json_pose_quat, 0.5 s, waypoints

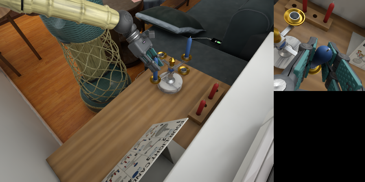R 747 38 236, 62 22 -75, 35 -94 1, 20. Base. Camera 1131 -318 752, -51 32 -80, 62 78 -9
{"arm": {"position": [0.747, 0.038, 0.236], "rotation": [0.059, -0.921, -0.166, -0.349], "gripper": 0.020}, "base": [0.000, 0.000, 0.000]}

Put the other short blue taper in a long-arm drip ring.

{"arm": {"position": [0.747, 0.038, 0.214], "rotation": [0.063, -0.919, -0.169, -0.351], "gripper": 0.012}}
